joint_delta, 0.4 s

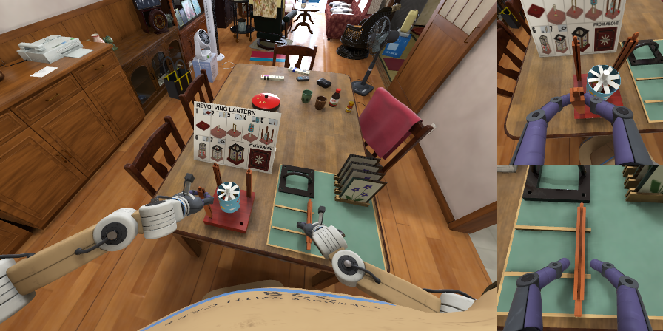R joints -7 24 -43 92 32 -55 132, 330 -297 779, 49 -20 -85, -38 -93 0, 31, tips 0 -24 146, 0 23 147. L joints 34 29 -70 107 -15 -62 159, 436 88 946, 64 -27 -72, -40 -92 -1, 11, tips 0 11 145, 0 -17 146. Torso joints 642. Base. Head -9 51. Camera 89 -12 1506, 62 -10 -78, -16 -99 0

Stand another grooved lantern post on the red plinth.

R500500500501500499500501i500501500 L474498519485527526438489t500475486i500542473 B500500500 E500500
